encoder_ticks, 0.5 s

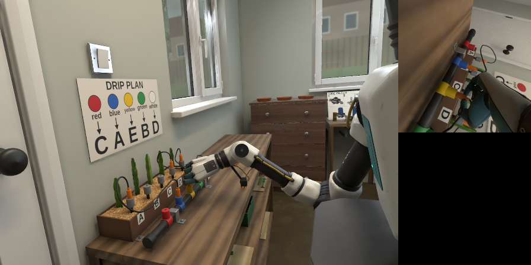R joints 24 21 114 47 -58 -94, 631 -248 84, 89 -16 -42, 17 98 0, 1, tips 18 35 106, 18 57 108, 6 44 63, -10 41 57, -22 42 51. Torso joints 188. Base. Camera 176 447 409, 48 -86 -18, -88 -47 -8
2319,2284,3344,2580,1393,983,1,18,35,106,18,57,108,6,44,63,-10,41,57,-22,42,51,188,0,0,2048

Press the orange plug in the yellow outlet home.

2299,2300,3326,2636,1457,980,0,20,56,92,24,35,91,6,45,63,-10,43,55,-21,42,51,187,0,0,2048
